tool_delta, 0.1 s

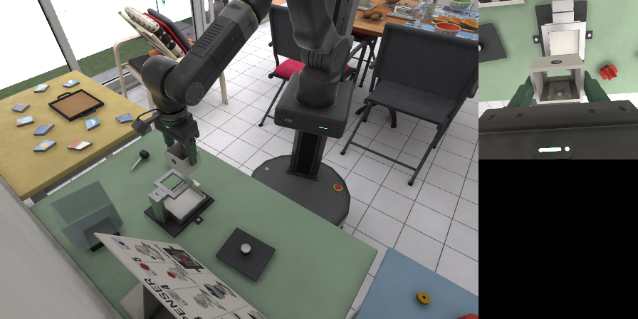R -159 516 545, 1 100 0, -79 0 62, 71. Camera 724, -1 70 71, 100 1 0

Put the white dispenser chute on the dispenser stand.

R530513507500501501490
